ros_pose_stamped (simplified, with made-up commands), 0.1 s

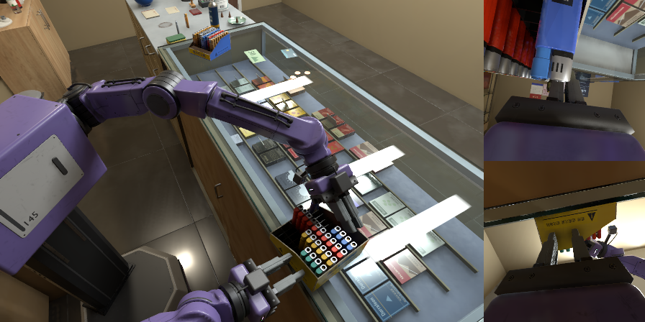R 709 31 47, 61 75 -25, -78 63 0, 30. L 811 153 75, 62 -51 -59, 63 77 0, 10. Camera 713 -196 610, -26 63 -74, 94 33 -5
right_pose: {position: {x: 0.7087, y: 0.0313, z: 0.0470}, orientation: {x: -0.339, y: 0.712, z: 0.264, w: 0.555}}
right_gripper: {position: 0.0300}
left_pose: {position: {x: 0.8114, y: 0.1529, z: 0.0750}, orientation: {x: 0.299, y: 0.840, z: -0.153, w: 0.427}}
left_gripper: {position: 0.0099}

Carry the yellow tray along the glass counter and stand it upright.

right_pose: {position: {x: 0.7112, y: 0.0345, z: 0.0469}, orientation: {x: -0.339, y: 0.712, z: 0.264, w: 0.555}}
left_pose: {position: {x: 0.8115, y: 0.1528, z: 0.0749}, orientation: {x: 0.299, y: 0.840, z: -0.153, w: 0.426}}
left_gripper: {position: 0.0069}
